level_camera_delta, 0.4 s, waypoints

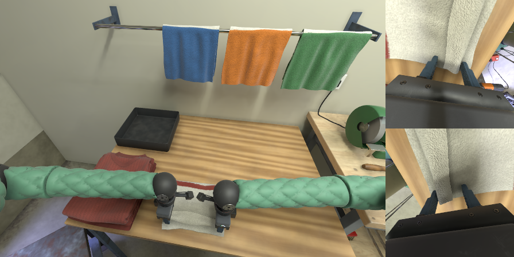R 108 730 278, 0 100 0, 15 0 99, 56. L -96 731 309, 0 100 1, -15 1 -99, 56. Base. Head 0 41. Camera 1533, 0 66 75, 100 0 0

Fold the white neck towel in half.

R490495433500500500500 L490494433 B500500500 E501500
